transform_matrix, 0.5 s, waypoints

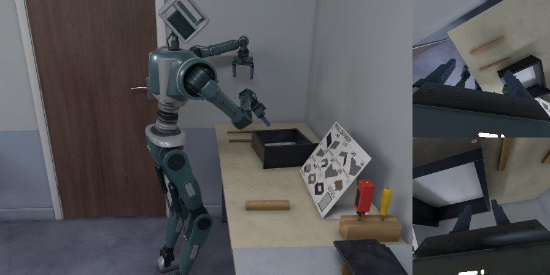R 560 9 147, 59 -15 -79, 26 97 1, 45. L 554 296 358, 1 0 -100, 51 -86 1, 110. Base. Camera -523 -1666 829, 36 86 -36, 92 -39 -1
right matrix: -0.762 0.260 0.593 0.560 0.212 0.965 -0.151 0.009 -0.612 0.011 -0.791 0.147; gripper: 0.045
left matrix: 0.859 0.512 0.012 0.554 0.512 -0.859 0.001 0.296 0.011 0.005 -1.000 0.358; gripper: 0.110
base: 0.000 0.000 0.000

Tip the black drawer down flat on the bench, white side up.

right matrix: -0.763 0.264 0.590 0.488 0.213 0.965 -0.156 -0.015 -0.610 0.007 -0.793 0.211
left matrix: 0.859 0.512 0.013 0.553 0.512 -0.859 0.002 0.296 0.012 0.005 -1.000 0.358
